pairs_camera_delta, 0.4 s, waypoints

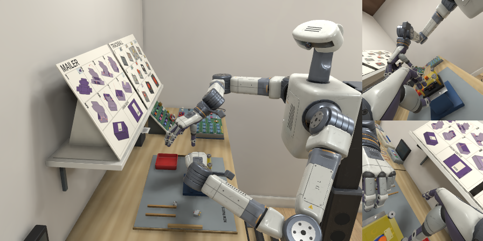R 0 93 1218, -25 92 30, -86 -7 -50, 96, tips 15 -12 123, 23 106 124, 6 106 125, -10 40 66, -22 39 60. L 71 192 1141, 0 56 83, -4 83 -56, 28, tips 15 -25 125, 23 -68 126, 6 -68 125, -10 -40 66, -21 -39 60. Base. Camera 1579, 2 -93 -36

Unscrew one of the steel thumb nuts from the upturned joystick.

R: position x=+39 y=+21 z=+43 rotation rx=+0.9 ry=+18.1 rz=-7.2 thumb thumb_x=+0 thumb_y=+0 thumb_z=+0 index index_x=+0 index_y=+0 index_z=+0 ring ring_x=+0 ring_y=+0 ring_z=+0 little little_x=+0 little_y=+1 little_z=+0 | L: position x=+0 y=+0 z=+0 grip=+1 thumb thumb_x=+0 thumb_y=+0 thumb_z=+0 index index_x=+0 index_y=+0 index_z=+0 middle middle_x=+0 middle_y=+0 middle_z=+1 ring ring_x=+0 ring_y=+0 ring_z=+1 little little_x=+1 little_y=+0 little_z=+0 | base forward=+0 left=+0 turn_left=+0.0
